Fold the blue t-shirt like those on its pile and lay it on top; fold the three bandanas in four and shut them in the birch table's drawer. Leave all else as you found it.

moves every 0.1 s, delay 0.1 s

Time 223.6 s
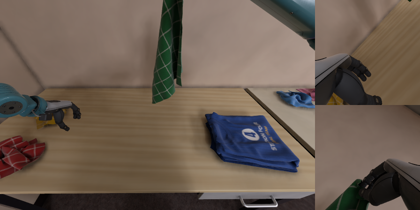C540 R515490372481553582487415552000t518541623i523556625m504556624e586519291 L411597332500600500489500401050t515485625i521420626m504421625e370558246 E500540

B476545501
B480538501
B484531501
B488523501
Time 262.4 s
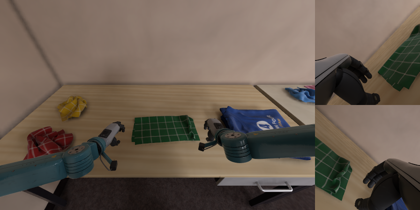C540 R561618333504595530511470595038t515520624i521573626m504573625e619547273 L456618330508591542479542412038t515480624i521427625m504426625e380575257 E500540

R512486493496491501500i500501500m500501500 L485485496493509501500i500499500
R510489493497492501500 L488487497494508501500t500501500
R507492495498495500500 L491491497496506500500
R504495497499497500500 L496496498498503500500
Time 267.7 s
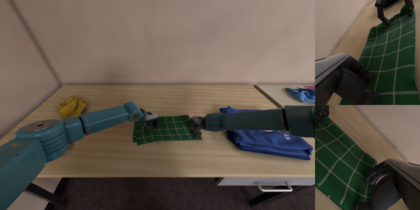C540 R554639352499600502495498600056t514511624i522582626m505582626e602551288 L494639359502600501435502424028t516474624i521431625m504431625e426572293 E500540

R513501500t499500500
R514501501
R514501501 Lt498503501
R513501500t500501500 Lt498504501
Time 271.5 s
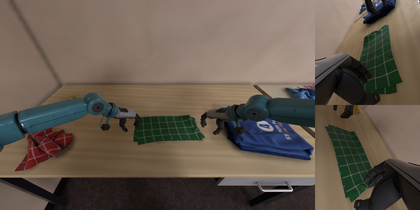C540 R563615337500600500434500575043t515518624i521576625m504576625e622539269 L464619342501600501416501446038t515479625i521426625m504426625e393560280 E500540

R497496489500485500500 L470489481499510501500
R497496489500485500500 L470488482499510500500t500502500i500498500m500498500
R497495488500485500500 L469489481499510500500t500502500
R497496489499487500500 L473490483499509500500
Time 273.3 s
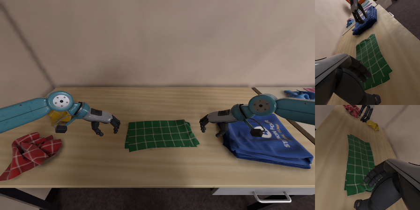C540 R561612330500600500413500550043t515518624i521576625m504576625e622541264 L445612330500600500406500466043t515482625i521424625m504424625e378556266 E500540

B540459500
B536463499
B530470499
B521479500
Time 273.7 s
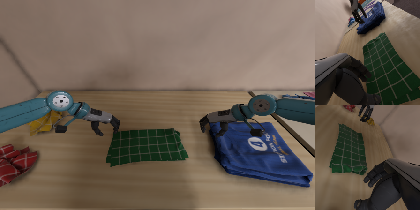C540 R561612330499600500413500550043t515518624i521576625m504576625e623541266 L445612330500600500406500466043t515482625i521424625m504424625e380555267 E500540

B511489501
hold
hold
hold
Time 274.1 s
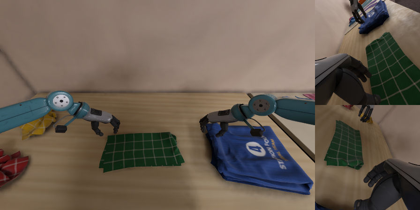C540 R561612330500600500413500550043t515518624i521576625m504576625e624541267 L445612331500600500406500466043t515482625i521424625m504424625e381556268 E500540

hold
hold
hold
R499500500
R493501501500499500500 L503501498500501500500
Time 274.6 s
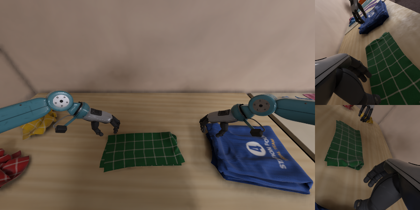C540 R561612330500600500413500550043t515518624i521576625m504576625e624541266 L445612330500600500406500466043t515482625i521424625m504424625e380556268 E500540

R485503503500497500500 L507503497500502500500
R475504505500495500500 L512505495500503500500
R468506506500493500500 L515506493500503499500
R465506506500493500500 L516507492500504499500
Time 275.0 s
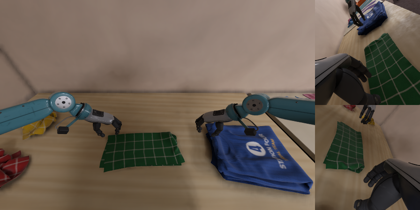C540 R551614332500600500410500544043t515518624i521576625m504576625e619542273 L450614328500600500405500469043t515482625i521424625m504424625e381557269 E500540

R465506506500493501500e478501523 L516507492500504500500
R465506506500493501500 L516506492500504500500
R465506506501492500500 L516506491500504499500
R464506506501493500500 L516507492500504499500
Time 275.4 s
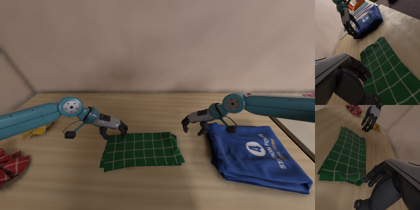C540 R538616334499600500407499535043t515518624i521576625m504576625e609544283 L456617326501600500403500474043t515482625i521424625m504424625e383559271 E500540

R465506506501493500500 L516507492500504500500
R465506506500493501500 L517506492501504500500
R465506506500493501500e472508517 L516506492501504499500
R465506507500493500500e470507516 L516506492500504499500
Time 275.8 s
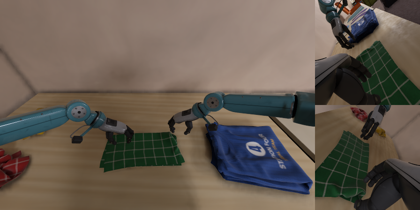C540 R521619337499600500403499524044t515518624i521576625m504576625e598547291 L463620322501600500402501481043t515482625i521424625m504424625e386561273 E500540

R465505507501493500500e469508515 L516507492500504500500
R465506506501493501500e468511513 L516507492500504500500
R466509506501493501500e467513511 L517509492500503499500
R466512506500492500500 L517511494500503499500
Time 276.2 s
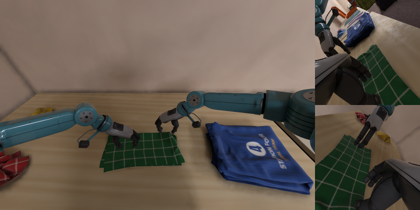C540 R509621339498600500401498515044t515518624i521576625m504576625e584551296 L469622319502600500401502486043t515482625i521424625m504424625e389563276 E500540

R467515506500492500500 L517513495500503500500
R468515506500493501500 L516514495500502500500
R469515506501493500500 L517514495500502500500
R468516506501493500500 L517514495500503500500e511506508
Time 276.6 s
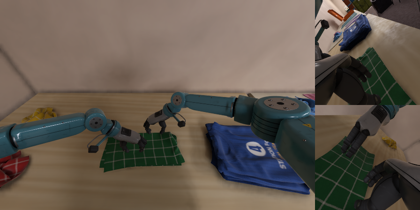C540 R495627342498600499400498504044t515518624i521576625m504576625e568559298 L476628316502600500401502489043t515482625i521424625m504424625e393566279 E500540

R468515506501493500500 L517513495500503499500e511505508
R474513505501494500500 L514511496e509505505
R482508504500496500500 L510508497501501500500
R491505502500498500500 L505504498
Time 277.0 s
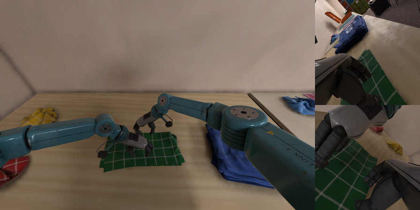C540 R483633344498600500400498494044t515518624i521576625m504576625e550565296 L483633314503600500400503492043t515482625i521424625m504424625e398568281 E500540

hold
hold
L500500500
hold
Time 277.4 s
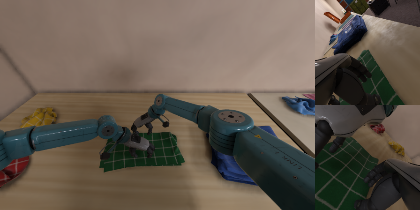C540 R482634344498600500400498493044t515518624i521576625m504576625e548566296 L484633314502600501400502493043t515482625i521424625m504424625e398568281 E500540

R500501500 L500501500
R500503499 L500503500
R499506499 L500506499
R499508498 L500508498
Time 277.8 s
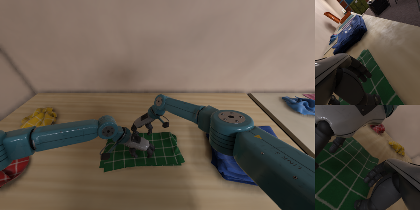C540 R482635344498600500400498493044t515518624i521576625m504576625e547566295 L484635314502600501400502493043t515482625i521424625m504424625e398569281 E500540

R499509498 L500509498
R499509497 L501509498
R499508498 L501508498
R500506498 L500507499
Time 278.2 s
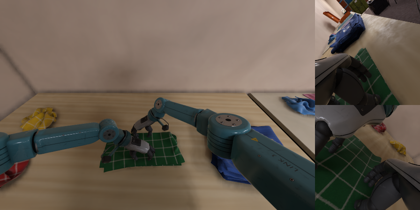C540 R481639343498600500400498493044t515518624i521576625m504576625e546568294 L484638313502600500400502493043t515482625i521424625m504424625e399571281 E500540

R500504499 L500504499
hold
L500503500
Lt501501500
